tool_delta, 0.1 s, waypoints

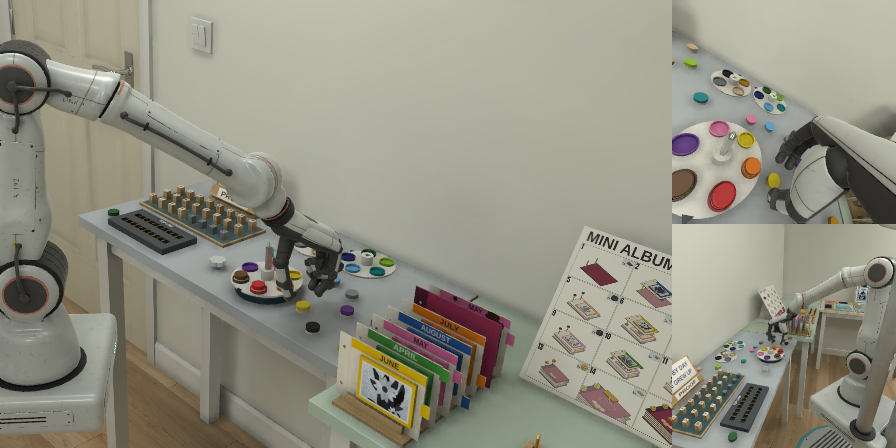R -6 743 1353, 0 100 -1, 84 1 54, 42, tips 21 35 177, 34 98 178, 9 98 178, -14 57 94, -30 56 84. Base. Camera 1595, 3 40 91, 100 -8 0

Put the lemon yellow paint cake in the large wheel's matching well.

R497501510500500496499t500501500i500500500m500500500r500501500l500500500 B500500500
